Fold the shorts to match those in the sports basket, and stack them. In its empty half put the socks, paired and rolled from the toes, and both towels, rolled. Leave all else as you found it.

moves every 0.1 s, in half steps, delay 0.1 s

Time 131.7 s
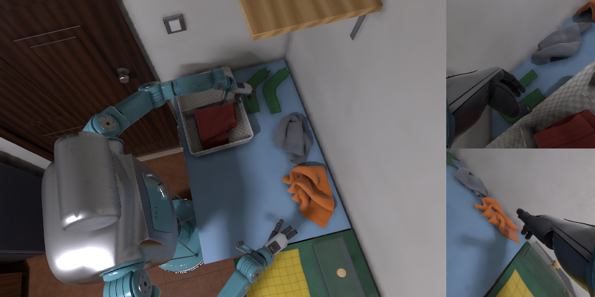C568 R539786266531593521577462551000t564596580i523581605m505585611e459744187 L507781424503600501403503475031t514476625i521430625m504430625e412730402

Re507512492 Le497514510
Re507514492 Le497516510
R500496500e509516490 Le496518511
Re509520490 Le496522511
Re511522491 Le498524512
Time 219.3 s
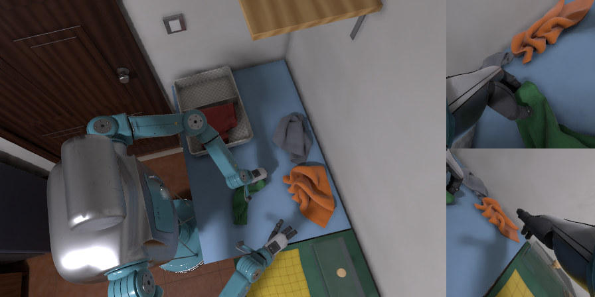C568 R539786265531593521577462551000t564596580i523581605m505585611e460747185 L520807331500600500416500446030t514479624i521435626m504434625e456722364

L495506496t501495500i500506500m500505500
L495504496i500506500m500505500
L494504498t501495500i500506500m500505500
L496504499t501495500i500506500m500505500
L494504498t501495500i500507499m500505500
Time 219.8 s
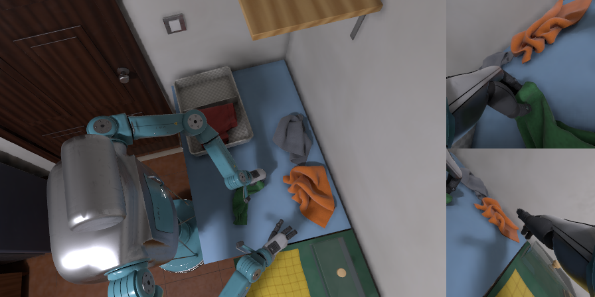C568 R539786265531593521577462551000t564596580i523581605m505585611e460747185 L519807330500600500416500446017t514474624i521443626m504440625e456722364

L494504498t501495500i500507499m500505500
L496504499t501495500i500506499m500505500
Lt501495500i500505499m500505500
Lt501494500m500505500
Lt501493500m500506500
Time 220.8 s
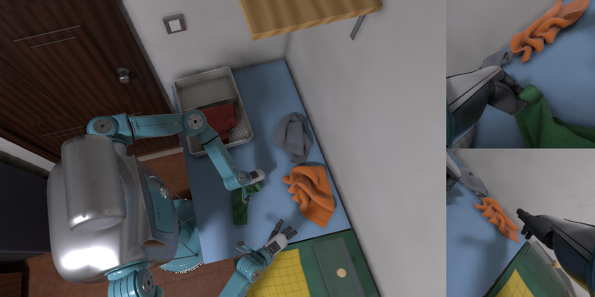C568 R539786265531593521577462551000t564596580i523581605m505585611e460747185 L518807329500600500416500446001t514467625i522452625m506450625e456722365

hold
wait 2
L498490499503500499500
L496476499503500497500
L496458499504500495500
L495446496504500493500
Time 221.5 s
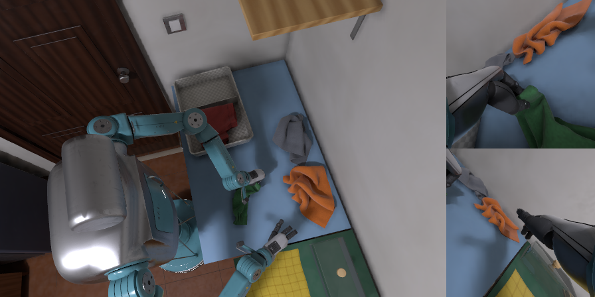C568 R539786265531593521577462551000t564596580i523581605m505585611e460747186 L517802329502600502416503446001t514467625i522452625m506450626e456720366

L494440494504500493500
L492440493504500495500e507464511
L490440491504500495500e508462507
L490442486504500495500e510464503
L486442485504500495500
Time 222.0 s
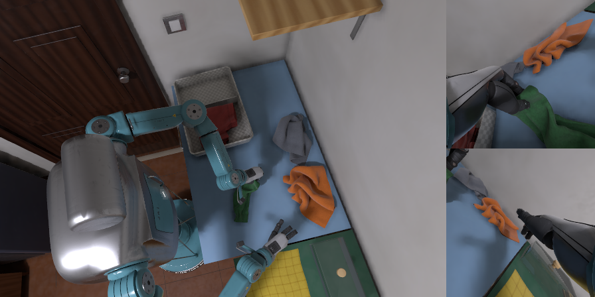C568 R539786265531593521577462551000t564596580i523581605m505585611e460747186 L515788327508600505416509447001t514467625i522452625m506450626e457713369

L487442483504500495500
L486442485504500495500
L488442486504500495500
L491442489504500495500
L494442492504500495500e505464497
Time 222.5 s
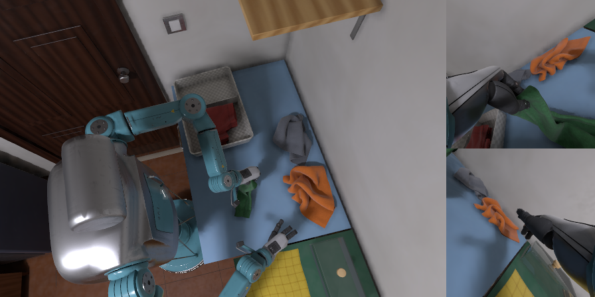C568 R539786265531593521577462551000t564596580i523581605m505585611e460747185 L512771323513599508417516447001t514467625i522452625m506450626e459704370

L497438497503498497500e505460497
L503434499503496497500e503460499
L508430502503496497500e503462499
L511426504503496497500e501460498
L515428505503494497500e501464498
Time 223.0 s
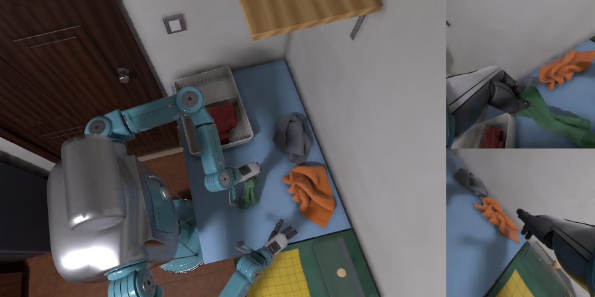C568 R539786265531593521577463551000t564596580i523581605m505585611e460747186 L513755323516598511419520446001t514467625i522452625m506450626e460695370

L519432506503494497500e499460497
L519446506503496497500
L523458507503496497500
L526478510503494497500
L529490514501492498500
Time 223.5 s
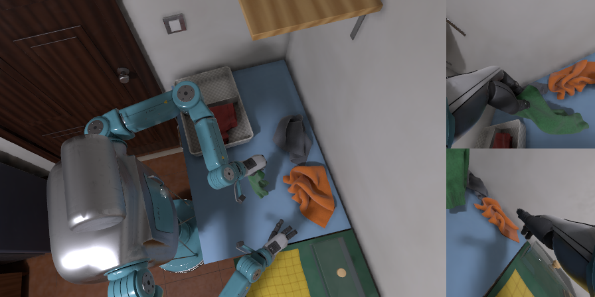C568 R539786265531593521577462551000t564596580i523581605m505585611e460747186 L518741325518597514422523442001t514466625i522452625m506450626e460687369

L534498524501492498500
L540500534501492498500
L547502544500492500500
L547502549500492500500
L541500543500494500500
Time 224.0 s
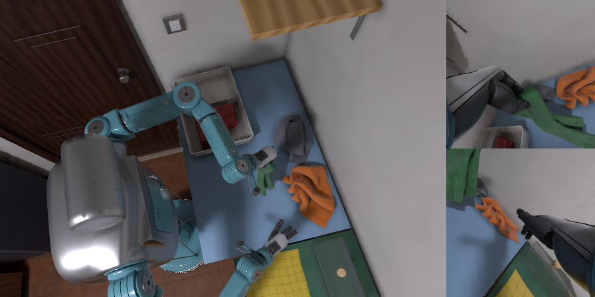C568 R539786265531593521577462551000t564596580i523581605m505585611e460747186 L530740335518597516427524436001t514466625i522452625m506450626e460688369

L531500533501496498500e499496502
L517498518
hold
hold
hold
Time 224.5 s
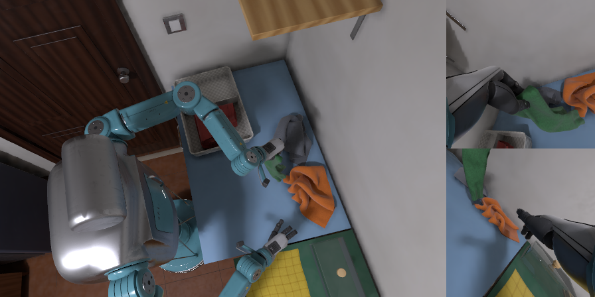C568 R539786265531593521577462551000t564596580i523581605m505585611e460747185 L534740339518597517428525435001t514466625i522452625m506450626e460688369

hold
L500502500
hold
hold
hold
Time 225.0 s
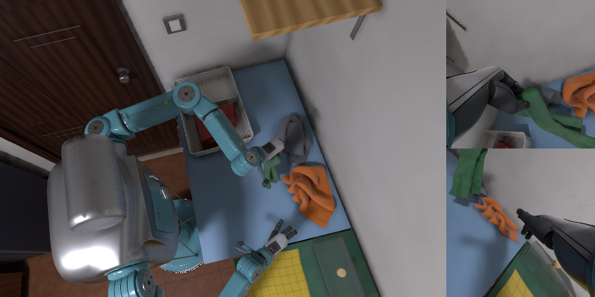C568 R539786265531593521577462551000t564596580i523581605m505585611e460747185 L534740339518597517428525435001t514466625i522452625m506450626e460688369

hold
hold
hold
hold
hold
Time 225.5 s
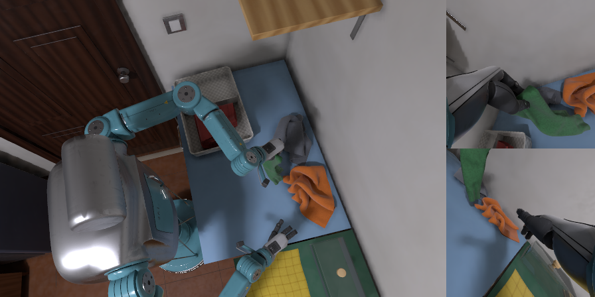C568 R539786265531593521577462551000t564596580i523581605m505585611e460747185 L534740339518597517428525435001t514466625i522452625m506450626e460688369

hold
hold
hold
hold
hold
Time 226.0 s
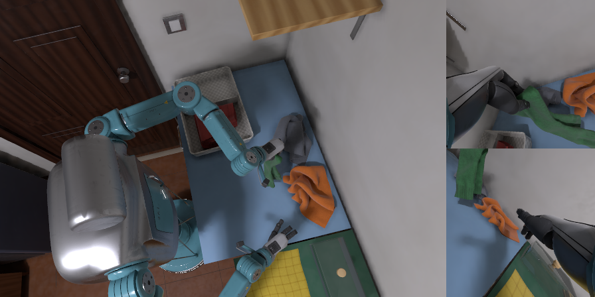C568 R539786265531593521577462551000t564596580i523581605m505585611e460747186 L534740339518597517428525435001t514466625i522452625m506450626e460688369

hold
hold
hold
hold
hold
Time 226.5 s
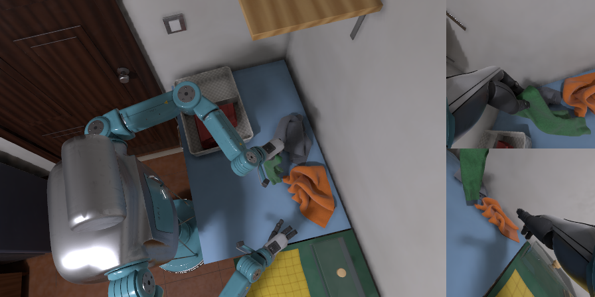C568 R539786265531593521577462551000t564596580i523581605m505585611e460747186 L534740339518597517428525435001t514466625i522452625m506450626e460688369

hold
hold
hold
hold
hold
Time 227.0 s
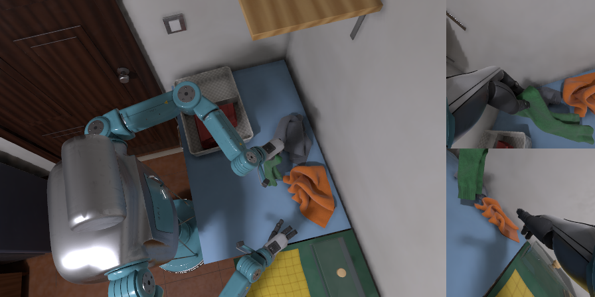C568 R539786265531593521577462551000t564596580i523581605m505585611e460747186 L534740339518597517428525435001t514466625i522452625m506450626e460688369

hold
hold
hold
hold
hold
